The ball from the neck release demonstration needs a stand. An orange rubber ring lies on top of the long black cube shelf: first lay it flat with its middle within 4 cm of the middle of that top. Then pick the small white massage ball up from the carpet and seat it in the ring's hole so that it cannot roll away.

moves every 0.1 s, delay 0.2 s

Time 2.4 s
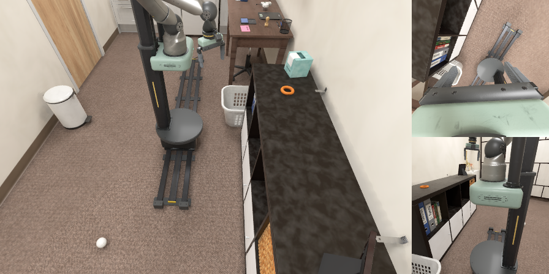C549 R508643498509600497414506450110e419561525

hold
R503501501500502500500
R506502502500504499500
R513505504499507498500
R519508506499512497500
R525509507499515497500
R527510507499516496500
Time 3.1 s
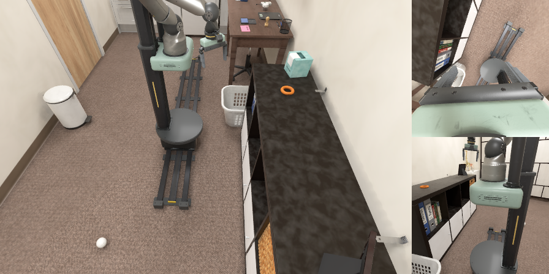C549 R512645500511599496410508458110e422560526

R528510508499517495500
R527510509499517495500
R527510509500517495500
R527510508501517494500
R527510507501517493500
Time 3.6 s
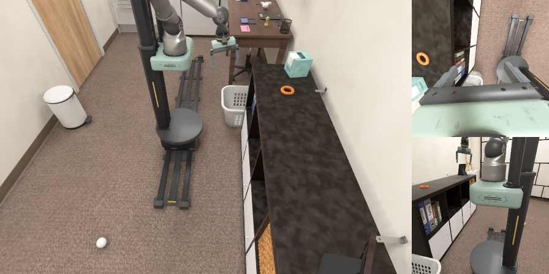C549 R527651504516598490402515489110e437554527

R527510508501517494500
R526509509502516494500
R526509508502516493500
R526509507502516493500
R526509508503516493500e524501502
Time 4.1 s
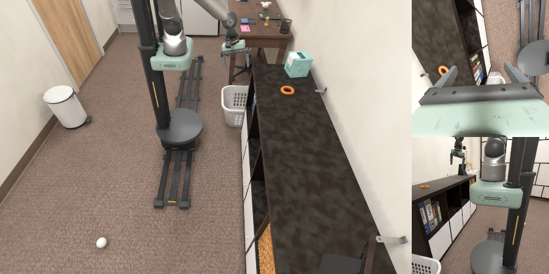C549 R544657509525596486407528525110e455551529

R525509508504516493500e523502502
R525509508504516493500e524501504
R525509508504516493500e525501505
R524509508504516493500e525501506
R524508508505516493500
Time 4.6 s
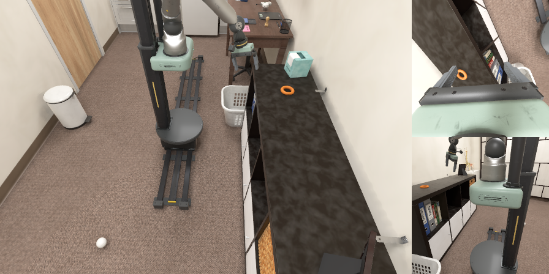C549 R557662513532593484422536551110e466552531

R525508508505516493500
R524509507505515493500
R524509508506515493500
R523508507507515493500
R523508507507515493500
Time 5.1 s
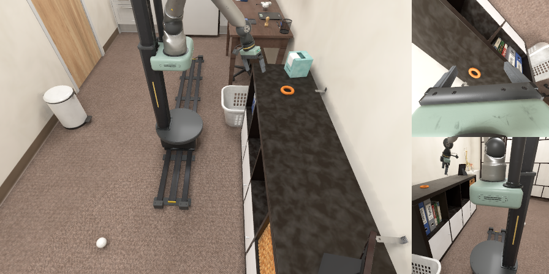C549 R571667517539590482447538575110e480553534

R523508507506515492500
R523508508507515493500
R523507508508515493500
R522508506508515493500
R523508508508514494500e522508513
